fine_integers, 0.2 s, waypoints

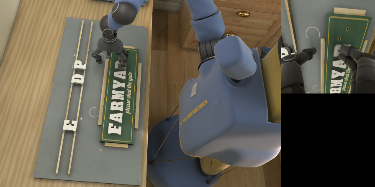R 542 -171 59, -6 -1 -100, -100 1 6, 73, tips 0 -49 177, 15 47 176, -15 45 178. Base. Camera 525 627 1268, -10 -47 -88, -99 -5 13
54175,-17103,5871,21742,-21930,-594,7254,0,-4889,17660,1517,4727,17594,-1517,4505,17759,0,0,0

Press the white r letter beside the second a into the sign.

54114,-17113,4725,21945,-22227,-237,7472,0,-4855,17658,1517,4712,17953,-1517,5004,17859,-7,5,1
